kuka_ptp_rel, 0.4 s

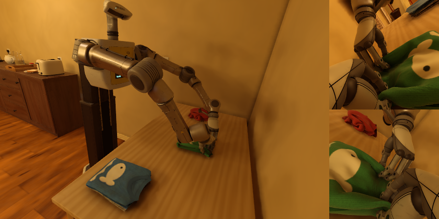R joints 85 27 -135 69 52 21 46, 715 -30 780, 4 12 -99, 31 94 12, 4, tips 18 44 132, 24 64 134, 7 65 134, -11 63 131. L joints 65 37 -98 54 -24 33 92, 715 89 782, 4 -12 -99, -30 95 -13, 2, tips 18 -46 131, 24 -64 134, 7 -65 134, -12 -64 131. Torso joints 742. Base. Camera 777 -768 1313, -37 84 -39, 90 43 8

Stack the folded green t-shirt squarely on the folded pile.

R: PTP_REL {A1 0.02, A2 -0.15, A3 0.00, A4 -0.10, A5 0.02, A6 -0.03, A7 0.10}
R: GRIP(0.0)
R: SET_thumb({thumb_x -0.1, thumb_y 1.1, thumb_z 0.0})
R: SET_index({index_x -0.3, index_y -1.0, index_z -0.3})
R: SET_middle({middle_x -0.7, middle_y -1.3, middle_z 0.1})
R: SET_ring({ring_x 0.0, ring_y -1.1, ring_z 0.1})
L: PTP_REL {A1 -0.06, A2 -0.30, A3 0.02, A4 -0.47, A5 0.10, A6 0.16, A7 -0.13}
L: GRIP(0.0)
L: SET_thumb({thumb_x 1.0, thumb_y -3.0, thumb_z -0.6})
L: SET_index({index_x -0.3, index_y 1.5, index_z -0.6})
L: SET_middle({middle_x 0.3, middle_y 2.7, middle_z -0.5})
L: SET_ring({ring_x 0.0, ring_y 2.2, ring_z 0.0})
